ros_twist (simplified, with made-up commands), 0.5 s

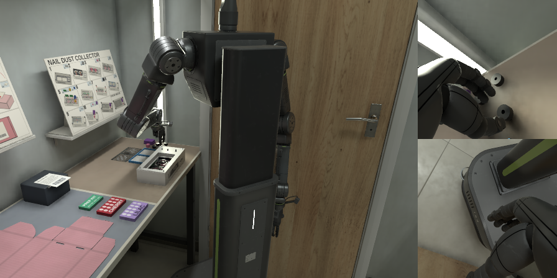R 0 -291 511, 29 -49 -82, -41 71 -57, 81, tips 13 -10 103, 18 89 104, 3 90 105, -11 90 102, -24 88 86. L 537 74 802, 0 0 -100, -86 51 0, 28, tips 13 -19 105, 20 -60 105, 5 -60 106, -8 -34 55, -18 -32 50. Base. Camera -882 587 1400, 81 -46 -36, -48 -88 2

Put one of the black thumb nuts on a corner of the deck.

right_twist: {linear: {x: 0.000, y: 0.000, z: 0.000}, angular: {x: 0.00, y: 0.00, z: 0.00}}
right_gripper: {position: 0.081}
right_thumb: {thumb_x: 0.000, thumb_y: 0.000, thumb_z: 0.000}
right_index: {index_x: 0.000, index_y: 0.000, index_z: 0.000}
right_middle: {middle_x: 0.000, middle_y: 0.000, middle_z: 0.000}
right_ring: {ring_x: 0.000, ring_y: 0.000, ring_z: 0.000}
right_little: {little_x: 0.000, little_y: 0.000, little_z: 0.000}
left_twist: {linear: {x: 0.000, y: 0.000, z: -0.045}, angular: {x: 0.00, y: 0.00, z: 0.00}}
left_gripper: {position: 0.028}
left_thumb: {thumb_x: 0.000, thumb_y: 0.000, thumb_z: 0.000}
left_index: {index_x: 0.000, index_y: 0.000, index_z: 0.000}
left_middle: {middle_x: 0.000, middle_y: 0.000, middle_z: 0.000}
left_ring: {ring_x: 0.000, ring_y: 0.000, ring_z: 0.000}
left_little: {little_x: 0.000, little_y: 0.000, little_z: 0.000}
cmd_vel: {linear: {x: 0.000, y: 0.000}, angular: {z: 0.000}}
